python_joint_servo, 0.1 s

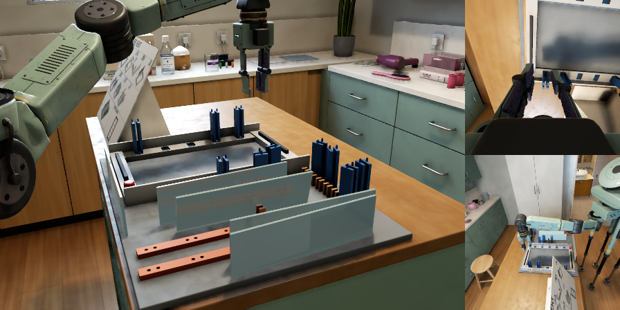R joints -35 117 98 46 65 102 -86, 859 119 180, 0 0 -100, -96 27 -1, 32. Torso joints 619. Base. Camera 149 -623 405, 60 71 -37, 75 -66 -3
arm.servo_j([-0.617, 2.036, 1.718, 0.808, 1.131, 1.783, -1.507])
arm.gripper.move(0.032)
torso.move(0.619)
base.move(0.000, 0.000, 0.000)

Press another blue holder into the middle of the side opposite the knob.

arm.servo_j([-0.595, 2.068, 1.699, 0.937, 1.094, 1.759, -1.728])
arm.gripper.move(0.029)
